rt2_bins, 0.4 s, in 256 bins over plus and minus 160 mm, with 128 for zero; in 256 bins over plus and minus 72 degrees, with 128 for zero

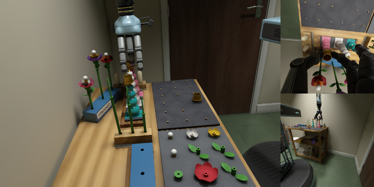R 306 746 984, -5 2 -100, -96 26 6, 21, tips 0 -23 175, 30 95 176, 0 21 177, -30 94 176. Base. Camera -502 951 1252, 86 -24 -46, -32 -94 -10

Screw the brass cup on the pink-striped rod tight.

0 129 128 128 128 128 128 212 128 110 134 128 130 127 128 154 139 128 130 127 128 128 128
